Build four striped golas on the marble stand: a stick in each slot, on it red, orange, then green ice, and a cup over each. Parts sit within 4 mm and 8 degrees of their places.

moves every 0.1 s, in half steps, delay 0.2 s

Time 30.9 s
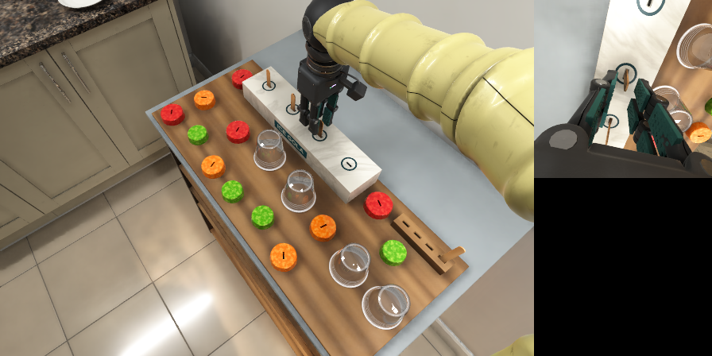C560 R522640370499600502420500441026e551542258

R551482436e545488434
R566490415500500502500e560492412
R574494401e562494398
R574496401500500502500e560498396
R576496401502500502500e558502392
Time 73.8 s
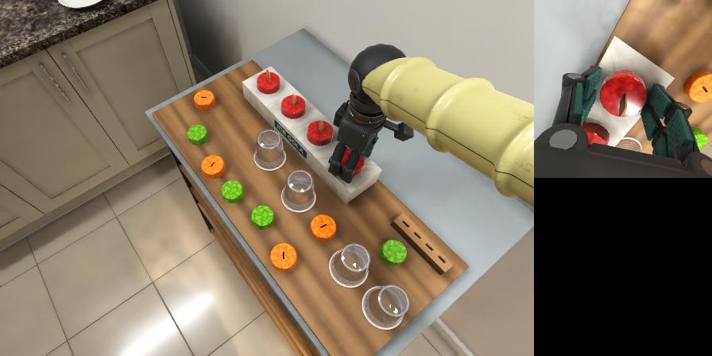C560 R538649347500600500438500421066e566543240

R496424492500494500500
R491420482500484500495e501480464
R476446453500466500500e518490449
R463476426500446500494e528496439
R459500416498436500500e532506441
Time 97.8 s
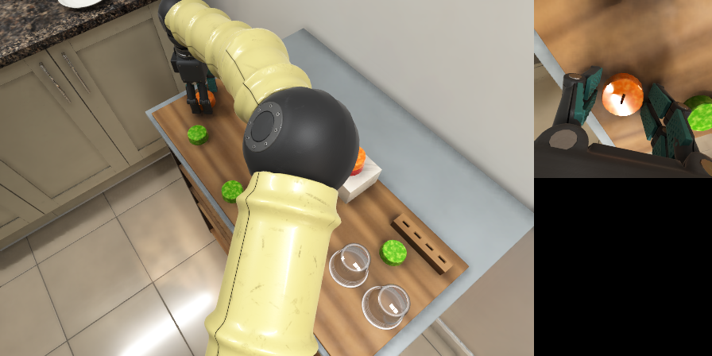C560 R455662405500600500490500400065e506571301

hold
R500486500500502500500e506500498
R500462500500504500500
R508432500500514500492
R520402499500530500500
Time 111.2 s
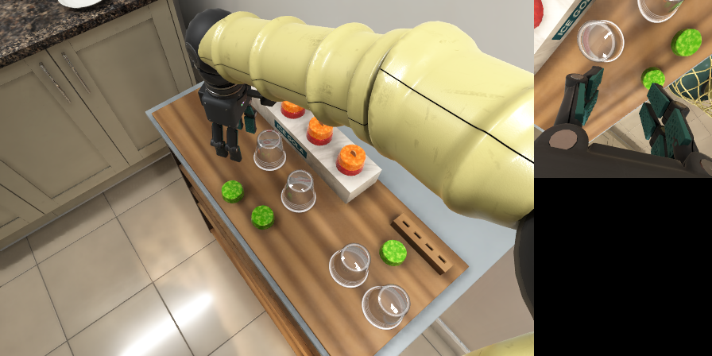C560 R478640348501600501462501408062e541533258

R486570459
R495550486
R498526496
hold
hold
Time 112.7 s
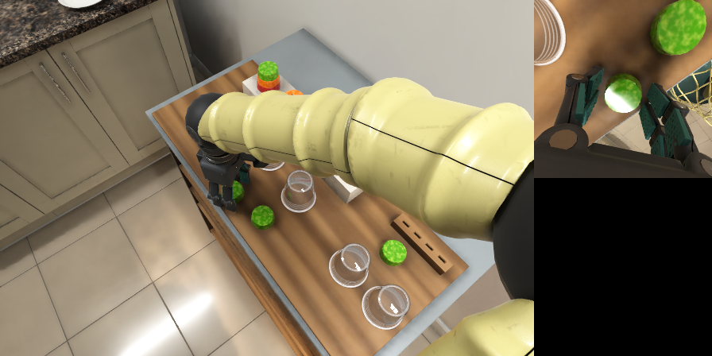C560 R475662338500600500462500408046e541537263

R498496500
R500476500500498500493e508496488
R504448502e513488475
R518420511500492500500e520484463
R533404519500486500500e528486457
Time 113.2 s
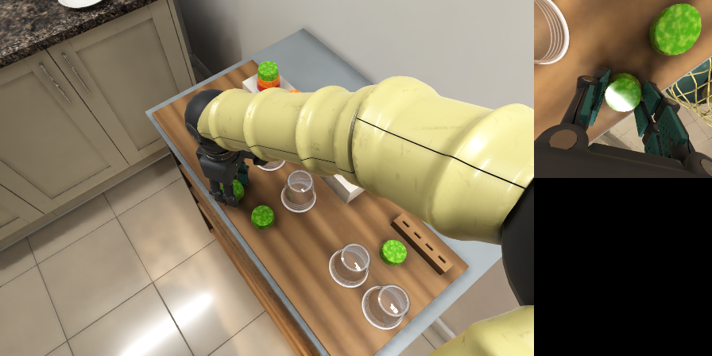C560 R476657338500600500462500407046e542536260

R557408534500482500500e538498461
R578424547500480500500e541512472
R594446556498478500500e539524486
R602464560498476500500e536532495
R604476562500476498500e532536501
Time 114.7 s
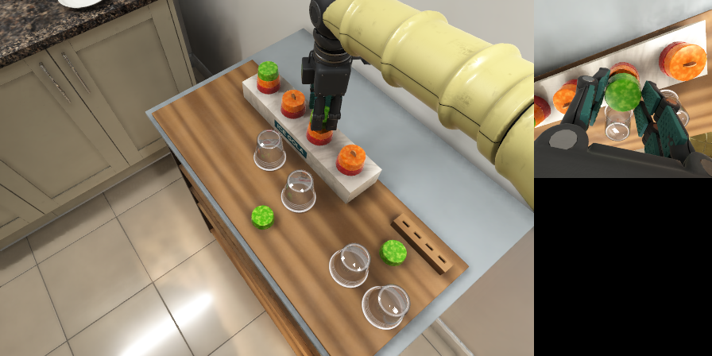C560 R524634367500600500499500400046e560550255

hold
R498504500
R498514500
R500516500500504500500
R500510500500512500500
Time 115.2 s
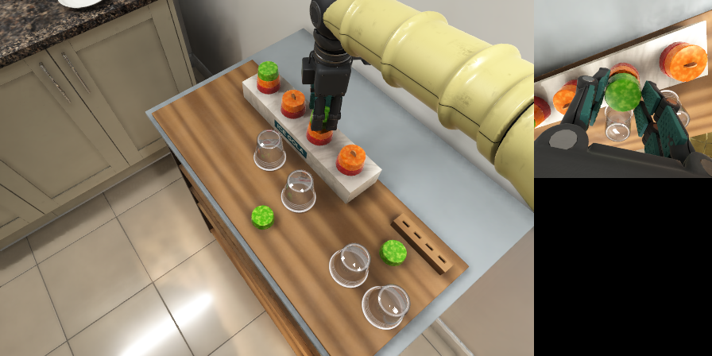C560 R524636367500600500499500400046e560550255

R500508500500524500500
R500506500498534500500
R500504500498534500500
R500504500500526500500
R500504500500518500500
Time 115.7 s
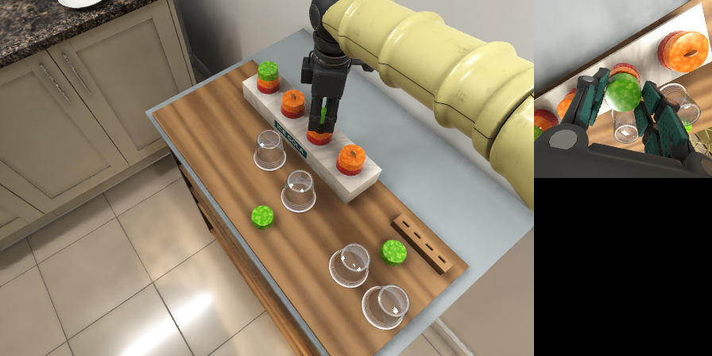C560 R524636367500600500477500403046e558548256

R500502500500514500500
R500502500500514500500
R500504500500514500500
R500504500500520500500
R500502500500532500500
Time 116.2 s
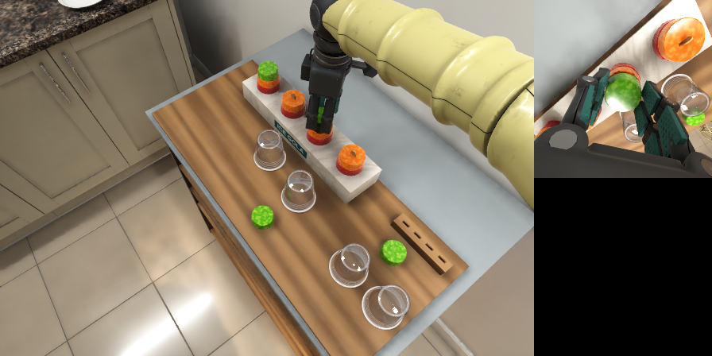C560 R524636367500600500463500407046e556546255

R500504500500540498500
R500504500500542498500
R498502500500542500500
R500502500500544500500
R500498500500542500500
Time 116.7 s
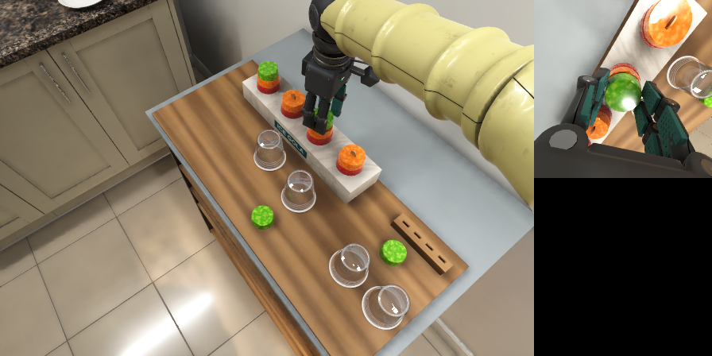C560 R524637367500600500433500426046e552541256

R498498500500490500500
hold
hold
hold
hold
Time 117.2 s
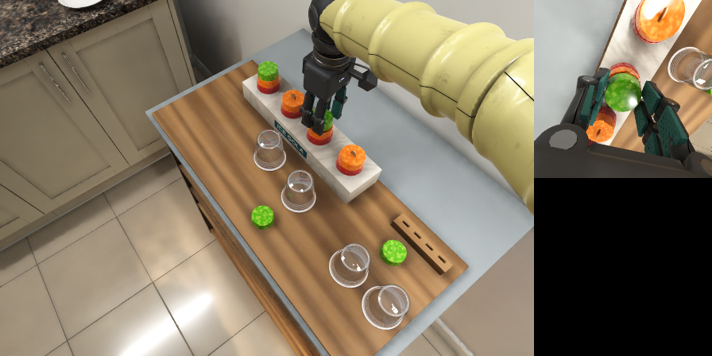C560 R524637367500600500430500428046e551541256

R500500500500502500500
R502502498500510500500
R500502498500520500500
R498502498500530498500
R498504500500538498500
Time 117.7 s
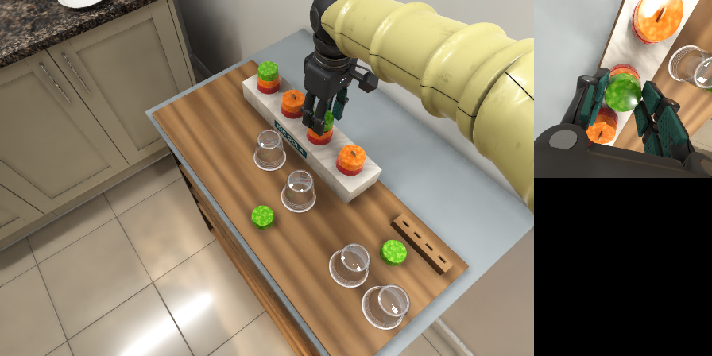C560 R524637367500600500425500434046e550540256

R500504500500540500500
R500504500500542500500
R500500500500500500500
hold
R500500500
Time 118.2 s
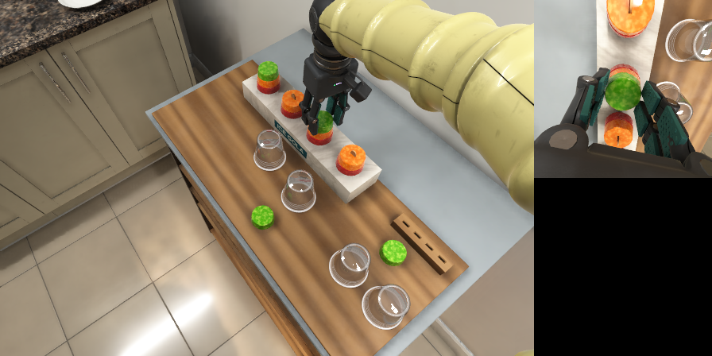C560 R524638367500600500411500455045e546536257

hold
hold
R500500500500498500500
R500500500500486500500
R500500500500474500500
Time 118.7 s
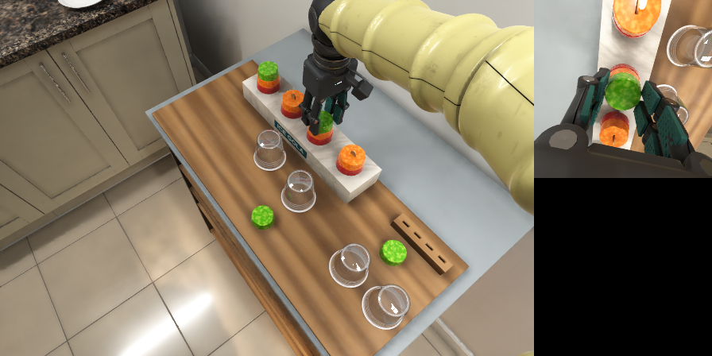C560 R524638367500600500413500451045e547537257

R500502500500480500500
R500504500
R500508500
hold
R500508500
R500508500500500500513
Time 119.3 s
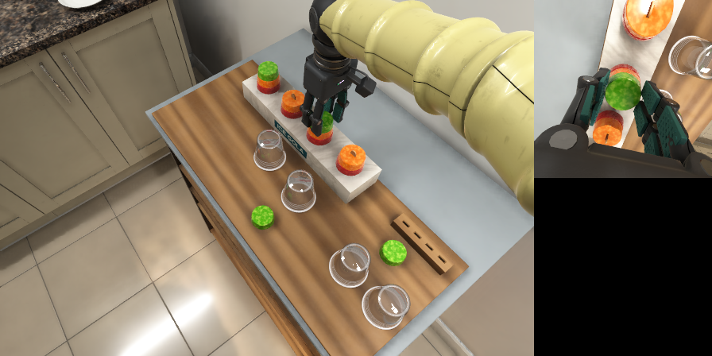C560 R524638367500600500419500441045e548538256

hold
hold
hold
R498494500
R498476500e504498494
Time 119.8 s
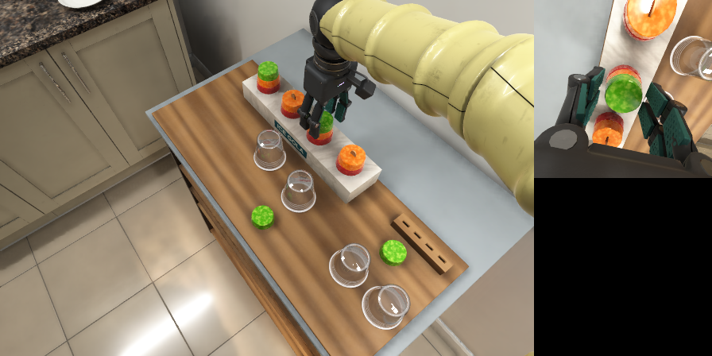C560 R524639367500600500420500441058e548538257

R502460492500498500500
R517462465500486500500
R533476433500474500504
R548492406500460502500
R554502392498446502500e578510399
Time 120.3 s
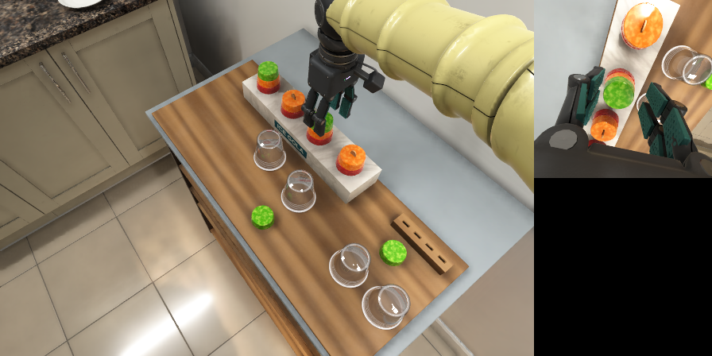C560 R528632359501600501426501433058e553535247

R555508388498438500500e582522393
R552510392498434500500e576530393
R552516394498432500500e572538395
R552520396498434500500e566544395
R552532394498434500500e564552395
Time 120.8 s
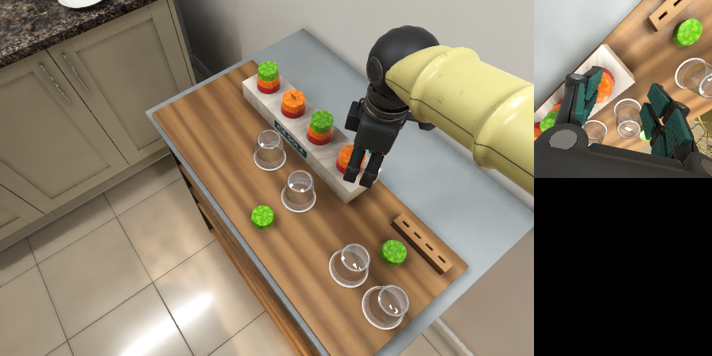C560 R543634330500600501475501403062e574541219

R550544398498436500500e558560400
R544564412498444500500e549564416
R535580429498454500500e540564440
R520572459498470500500e525544471
R505552484498484500500e512524496
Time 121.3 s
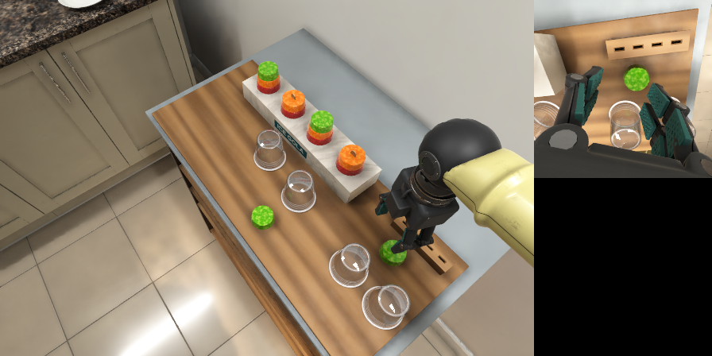C560 R556648305500600501529501404062e590558194

R498526496
R498508500
hold
hold
R498520500
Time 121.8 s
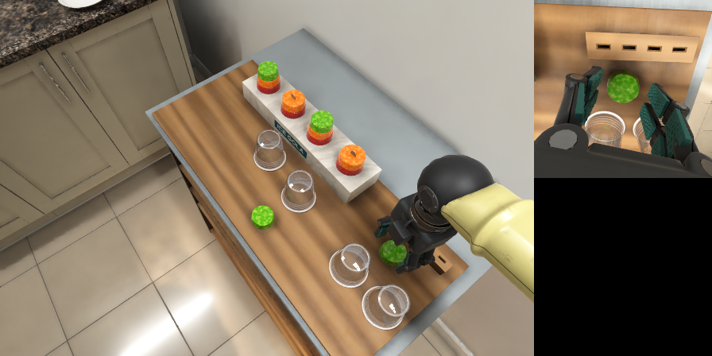C560 R557656303500600500536500407062e591561193

R496538500
R498534500
R500518500
R498506498
R498502500500500500478
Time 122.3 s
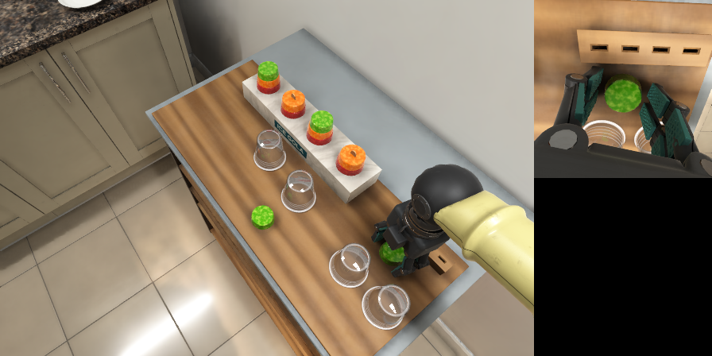C560 R557662303500600500536500407062e592563195

hold
hold
hold
R498494500
R498472500500500498492
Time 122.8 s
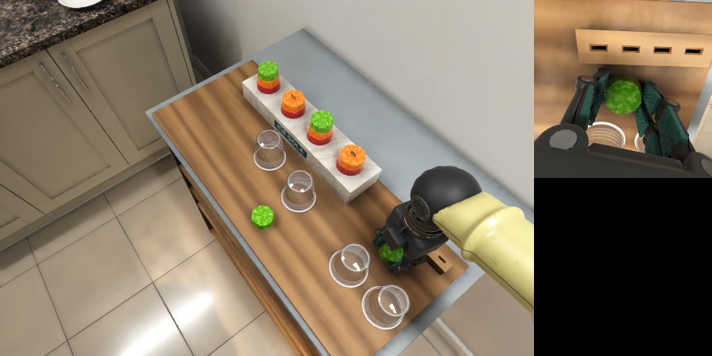C560 R557662303500600500536500407047e592563195

R496444504e494486488
R489410522500500500500e486472501
R482392545e475454523
R471400575e466446559
R460424596e458450588
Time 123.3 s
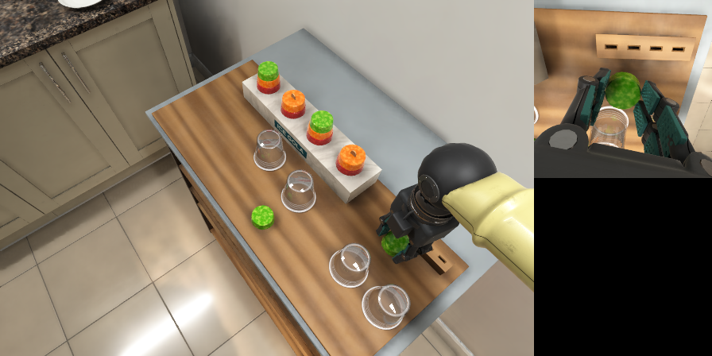C560 R555645307500600500536500407045e588556196

R455448612e454458608
R453466618e451470614
R453484616e451484612
R456496606e456496602
R469512575
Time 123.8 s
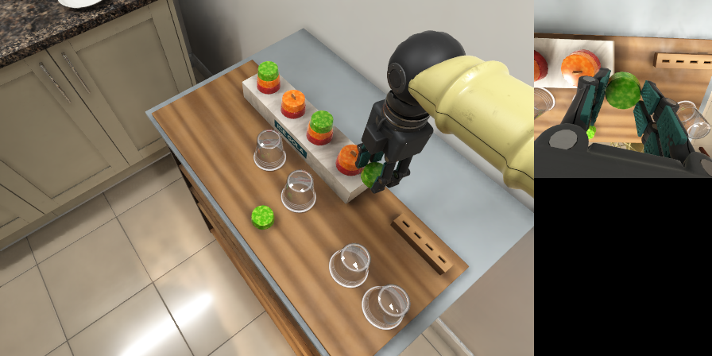C560 R543631337500600499536499407044e575546224

R484524537
R498520512
hold
hold
hold
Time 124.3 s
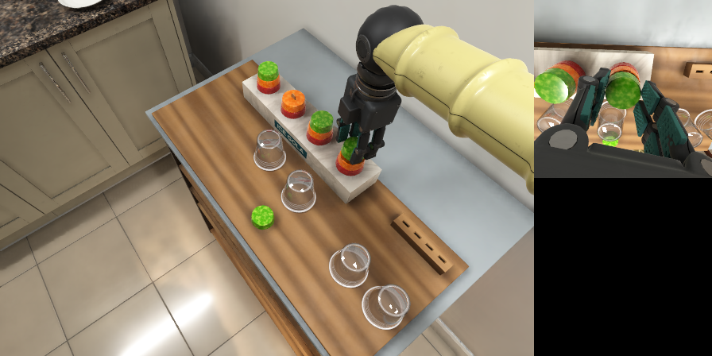C560 R538635347500600500536500407044e571547235

hold
hold
hold
R498502502
R498502502500504500500
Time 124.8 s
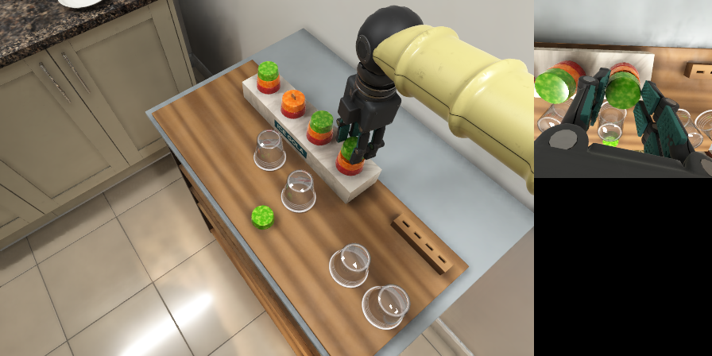C560 R538635347500600500536500407044e571547235

R498504500500514500500
R500504500500524500500
R500502500500534500500
R500502500500540500500
R500504500500542500500
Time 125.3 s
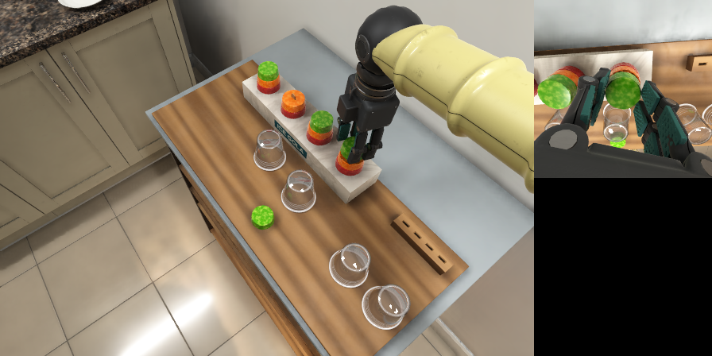C560 R538635347500600500520500402044e570545236

R500504500500544498500
R500504500500544498500
R498502500500542500500
R500502500500542500500
R500504500500536500500
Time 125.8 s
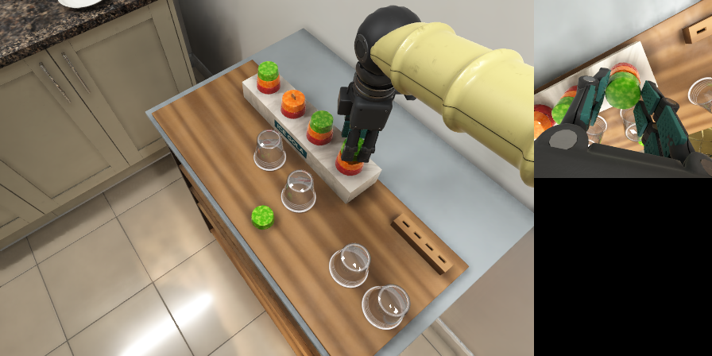C560 R538635347500600500480500402045e565540236

R500504500500524500500
R500504500500518500500
R500504500500516500500
R500502500500514500500
R500502500500514500500
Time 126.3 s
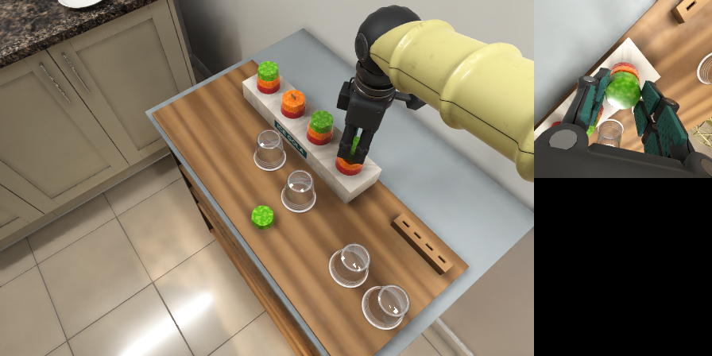C560 R538635347500600500458500409045e562537237

R500504500500520500500
R500504500500532500500
R500504500500540500500
R500502500500542500500
R500502500500542500500
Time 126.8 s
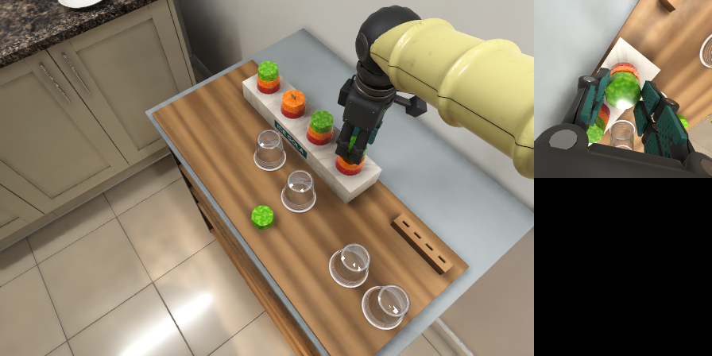C560 R538635347500600500437500422045e559533237

R498504500500542500500
R500504500500542498500
R500502500500542500500
R500502500500542500500
R500504500500542500500
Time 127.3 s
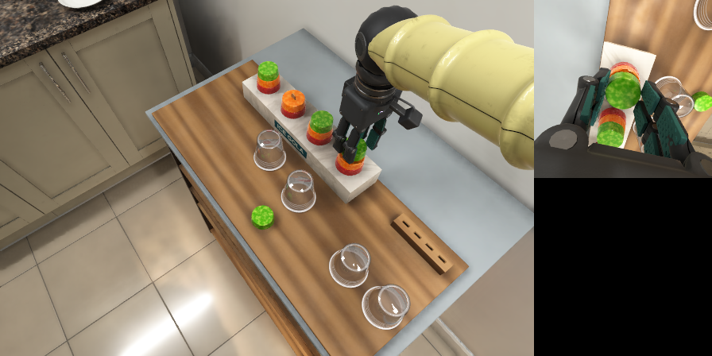C560 R538635347500600500412500453045e553528238

R500504500500544500500
R500502500500544500500
R500502500500542500500
R500504500500542500500
R500504500500542500500
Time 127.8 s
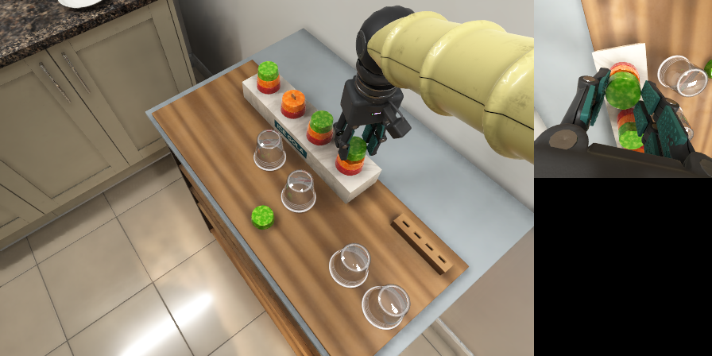C560 R538635347500600500400500491045e545523240

R500502500498542498500
R500502500498542500500
R500502500500542500500
R500502500500542500500
R500502500500542500500
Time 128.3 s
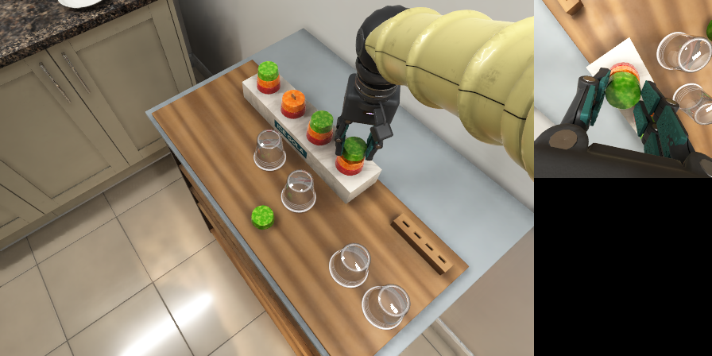C560 R538635347500600500405500531045e537519242

R498502500500542498500
R498502500500542498500
R500502500500542500500
R500502500500542500500
R500502500500542500500
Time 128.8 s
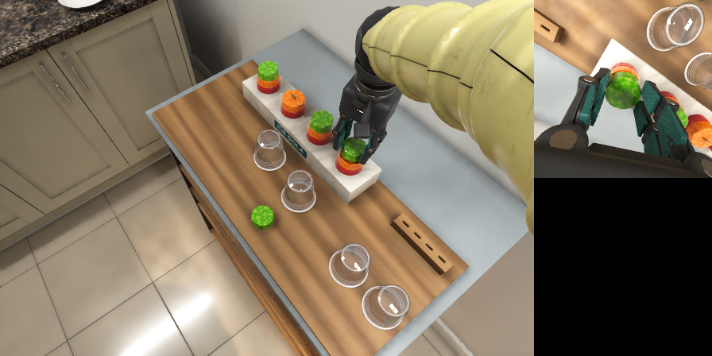C560 R538635347500600500424500566045e528515245

R498500500500540500500
R500502500500540500500
R500502500500542500500
R498504500500542498500
R500500500500488500500
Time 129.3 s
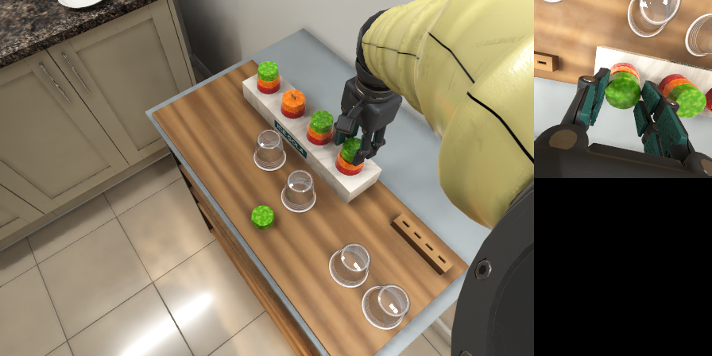C560 R538636347499600500456500590045e519513249

hold
hold
hold
hold
hold
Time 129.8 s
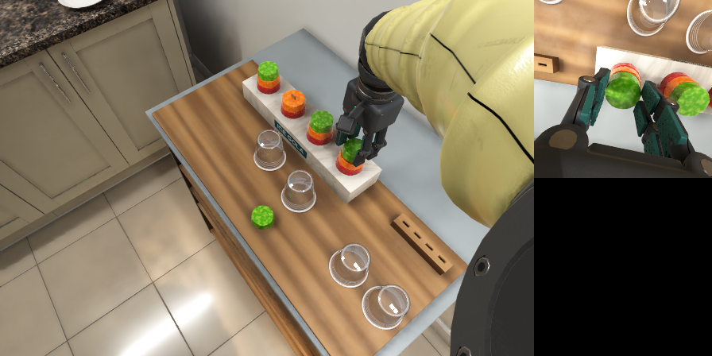C560 R539636347499600500451500587045e520513248

R498500500500486498500
R496500500500474498500
R496502500500482498500
R500506500
R500508500
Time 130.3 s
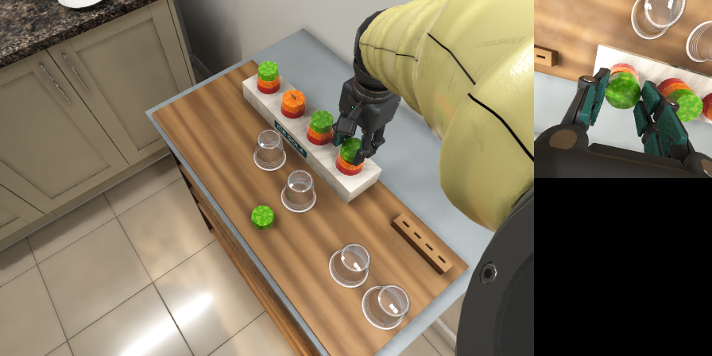C560 R538636347501600500441501581045e521513248

R500506500
hold
R498502500500500500513
hold
hold
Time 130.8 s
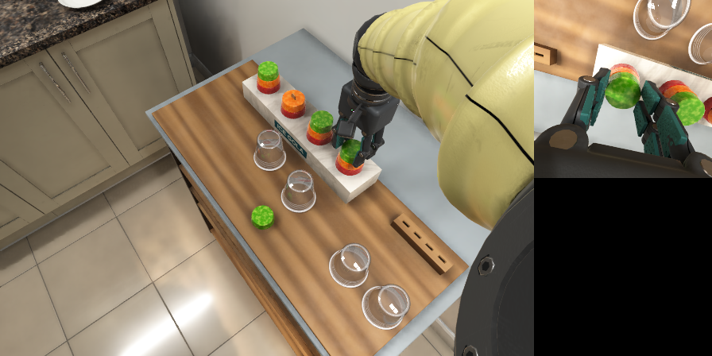C560 R538637347501600500441501580045e521514248

hold
R500496500
R500480500
R494466498
R471472485500500500503e491482478
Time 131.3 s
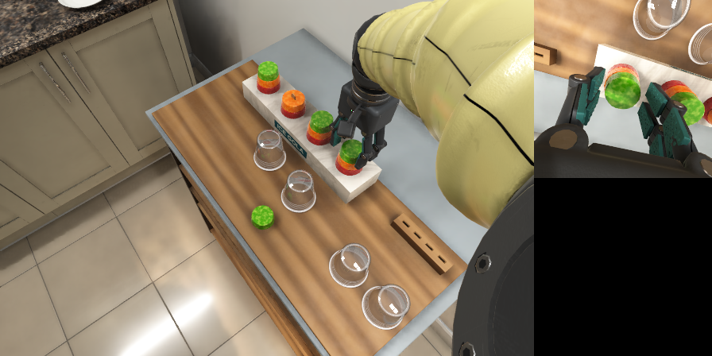C560 R538636348501600500441501580058e521513248

R443490470500500500504
R418502457
R400504450
R392510446
R394520444
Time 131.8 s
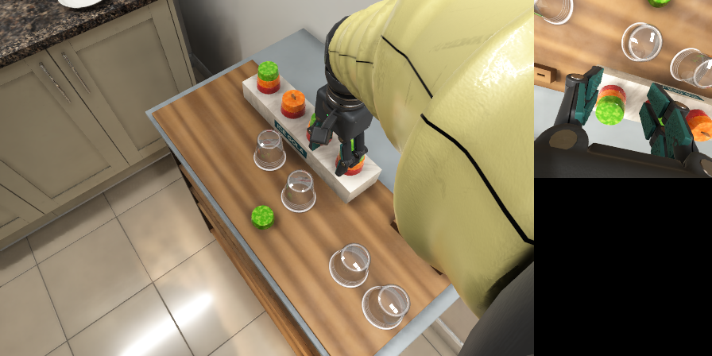C560 R521633339501600500441500581062e512506241

R402534448e454482488
R408546452
R422566461
R443576472
R471568485
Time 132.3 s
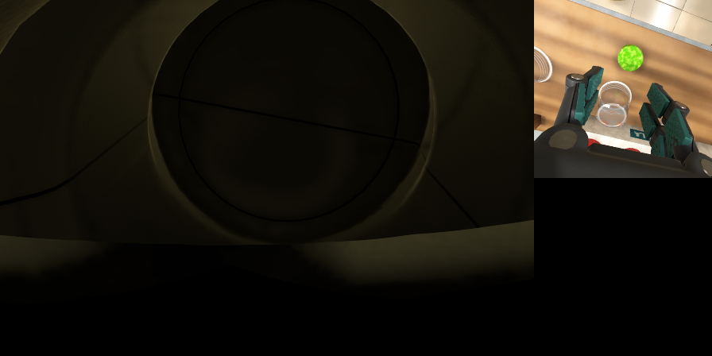C560 R495644325502600500441501581062e497501240

R490548494500498502500
R498524496
R500506498
hold
hold
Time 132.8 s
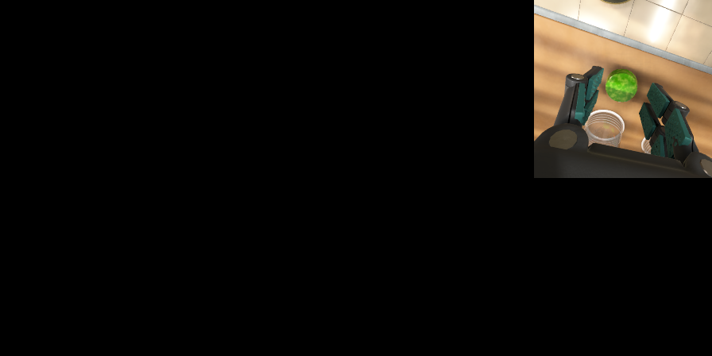C560 R492655323501600500440500580062e495504247

hold
hold
R500522500
R500540498
R502536498
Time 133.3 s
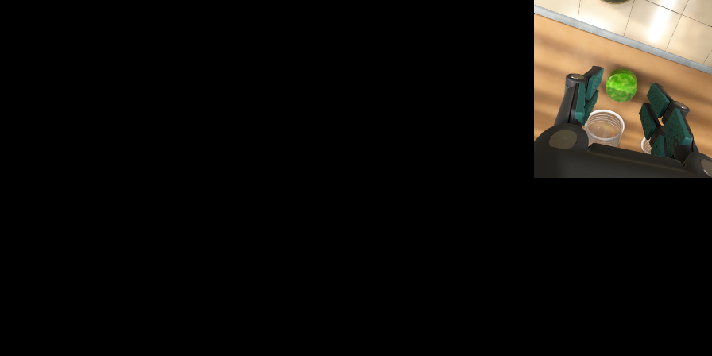C560 R492657323501600500440500580062e495505248

R500518500
R498506498
R498502500500500500479
R500500500
hold
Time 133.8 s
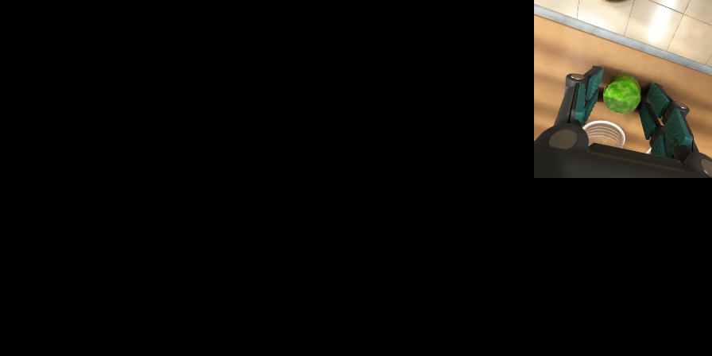C560 R492662322501600500440500580062e495507252

hold
R500496500
R500478502
R500454504500500500493
R505426518e512476456
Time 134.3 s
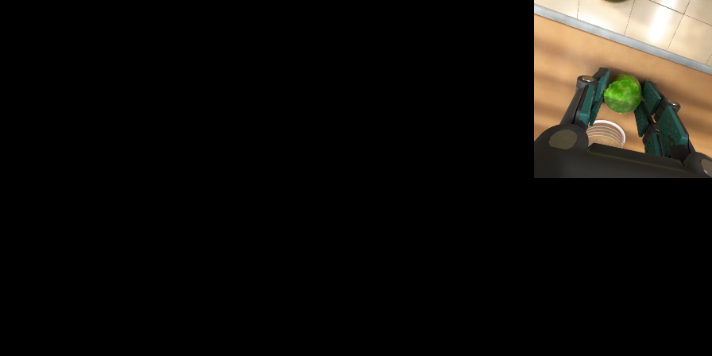C560 R492661323501600500440501580046e495506251

R511408536500500500504e516480459
R517414563e515492481
R523428583e514508509
R528446599e515522533
R532462605500502500500e514532549
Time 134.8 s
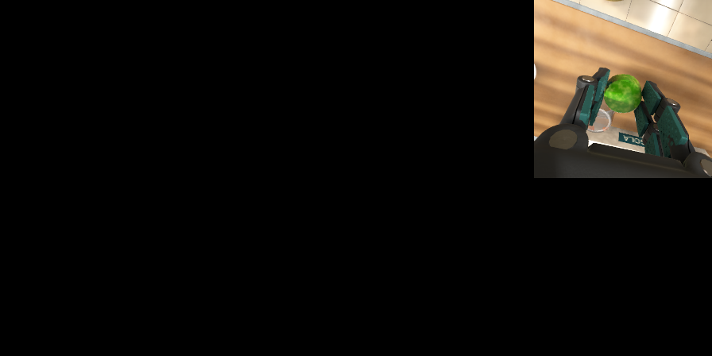C560 R495639335500600500440500580046e498503244

R534472611e513540563
R533480613e513546569
R531488613e511554571
R531494613e511560573
R530500605e509562570
